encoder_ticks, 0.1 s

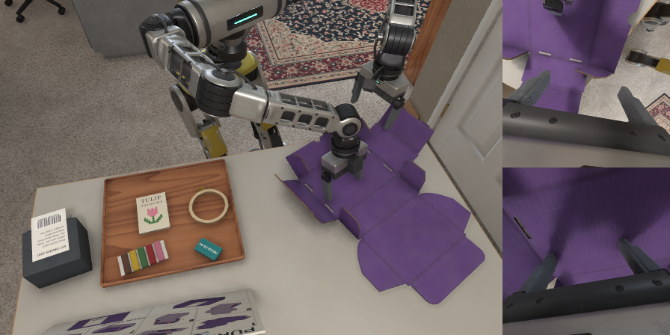R joints 97 6 -113 67 -85 66 -120, 559 -17 17, 22 0 -98, -1 100 0, 100. L joints 119 31 -118 91 -64 75 -40, 478 138 129, 1 -5 -100, -100 2 -1, 110. Torso joints 335. Base. Camera 858 -523 822, -49 35 -80, 59 80 -2
3157,2121,758,2808,1083,2799,681,100,3400,2398,701,3084,1325,2906,1592,110,335,0,0,2048

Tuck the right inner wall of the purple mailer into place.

3147,2119,755,2804,1083,2793,675,100,3368,2400,689,3096,1301,2875,1601,110,335,0,0,2048
